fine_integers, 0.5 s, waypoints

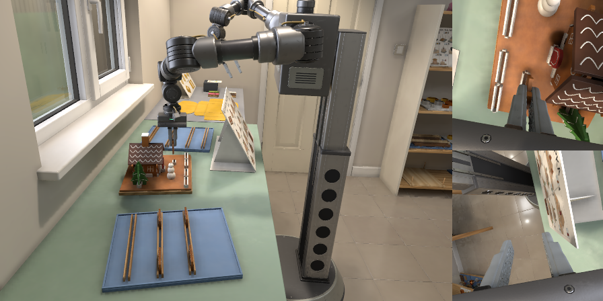R 312 -298 341, -48 24 -84, 87 3 -49, 40. L 530 116 124, 0 1 -100, 98 19 0, 5. Base. Camera 229 1401 636, 6 -92 -38, -100 -8 3
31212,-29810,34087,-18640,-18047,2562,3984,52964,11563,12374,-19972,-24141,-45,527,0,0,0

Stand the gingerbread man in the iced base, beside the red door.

31195,-29726,34118,-18644,-18044,2567,3984,53258,10047,9761,-20128,-24153,-37,31,1,2,-1
